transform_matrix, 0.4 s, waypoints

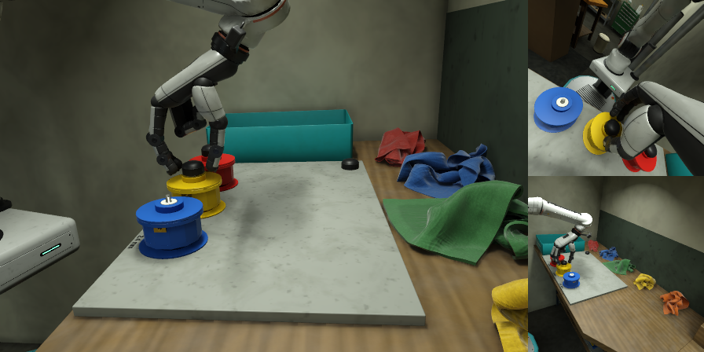R 490 192 905, 0 1 -100, -97 -24 0, 49, tips 21 30 177, 34 100 179, 9 101 178, -14 58 84, -31 58 76. Base. Camera 898 -397 1095, -40 87 -30, 92 40 -5
matrix: 0.236 -0.972 0.002 0.490 -0.972 -0.236 0.009 0.192 -0.008 -0.004 -1.000 0.905; gripper: 0.049; thumb: 0.021 0.030 0.177; index: 0.034 0.100 0.179; middle: 0.009 0.101 0.178; ring: -0.014 0.058 0.084; little: -0.031 0.058 0.076
base: 0.000 0.000 0.000

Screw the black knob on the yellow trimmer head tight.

matrix: 0.902 -0.431 0.002 0.491 -0.431 -0.902 -0.001 0.192 0.002 0.000 -1.000 0.904; gripper: 0.051; thumb: 0.022 0.031 0.177; index: 0.034 0.102 0.179; middle: 0.009 0.102 0.178; ring: -0.015 0.057 0.093; little: -0.030 0.056 0.084
